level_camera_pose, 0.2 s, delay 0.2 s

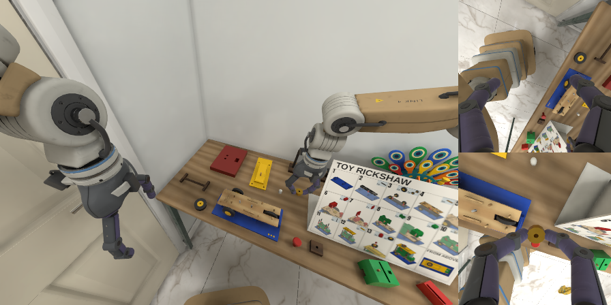R 247 461 318, 0 100 1, 100 0 -8, 19, tips 0 -16 146, 0 20 146. L -179 305 145, 0 100 1, -4 -1 100, 100, tips 0 59 146, 0 -58 146. Base. Head -7 41. Camera 1400, 0 66 75, 100 0 0
R562615329500600501600500492019t500500500i500500500 L455576286500600501496499600100t500500500i500500500 B500500500 E500500

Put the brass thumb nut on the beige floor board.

R542622333500600500597500523004t500510497i500484495
